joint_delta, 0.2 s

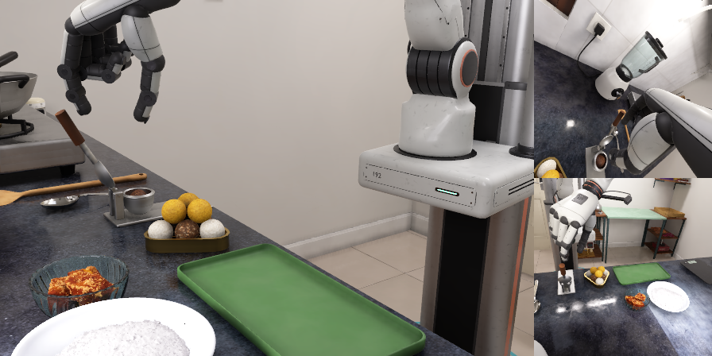R joints -3 27 80 -66 70 48, 745 -107 185, -7 -21 -98, 67 -74 11, 38, tips 21 26 176, 21 108 178, 9 62 106, -14 57 94, -31 56 84. Torso joints 459. Camera 1132 618 309, -66 -70 -28, -73 69 0

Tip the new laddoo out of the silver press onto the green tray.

R504490519529544612502t500498500i500501500m500500501r500500500l500500500
